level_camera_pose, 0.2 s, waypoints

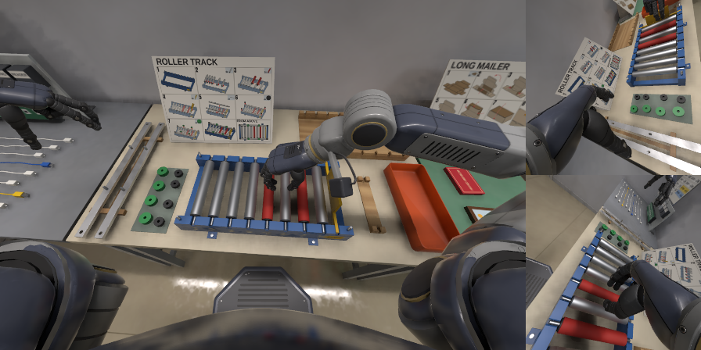R 48 392 232, 3 100 2, -98 3 20, 26, tips 15 26 125, 24 67 125, 6 68 125, -10 41 66, -21 40 59. L -447 296 311, 0 100 0, -82 0 -58, 96, tips 15 12 123, 24 -105 124, 6 -106 125, -10 -40 66, -21 -39 60. Base. Head 0 56. Camera 559, 0 83 56, 100 0 0
R512598308503600502402503520026t500500500i500500500m500500500r500500500l500500500 L388574328500600500418500442096t500500500i500500500m500500500r500500500l500500500 B500500500 E500500

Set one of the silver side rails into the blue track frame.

Rl499500499 Li499500500 B497547481
